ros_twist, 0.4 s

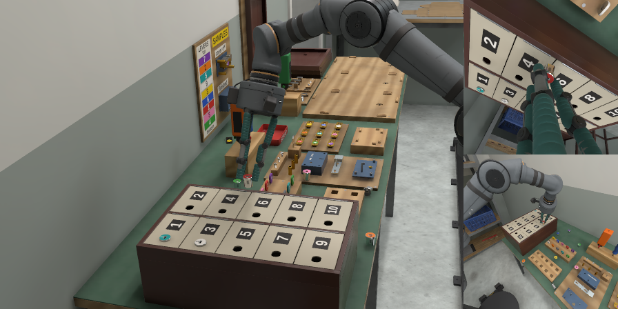R 683 23 189, 13 40 -91, -29 -86 -42, 28. Base. Camera 315 1107 755, 31 -85 -41, -95 -32 -6

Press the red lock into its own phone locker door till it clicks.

twist: {linear: {x: 0.079, y: 0.054, z: 0.005}, angular: {x: 0.01, y: 0.01, z: -1.22}}
gripper: {position: 0.026}
cmd_vel: {linear: {x: 0.000, y: 0.000}, angular: {z: 0.000}}
